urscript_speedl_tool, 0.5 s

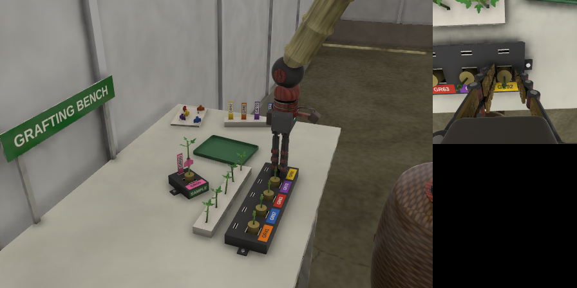R 178 617 1005, 0 100 0, 37 0 93, 37. Base. Camera 669, -1 48 88, 100 1 0

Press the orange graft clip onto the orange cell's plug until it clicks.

speedl(in_tool([0.000, -0.001, -0.084, 0.00, 0.00, 0.00]), a=5)
rq_move(183)
set_base([0.000, 0.000, 0.000])
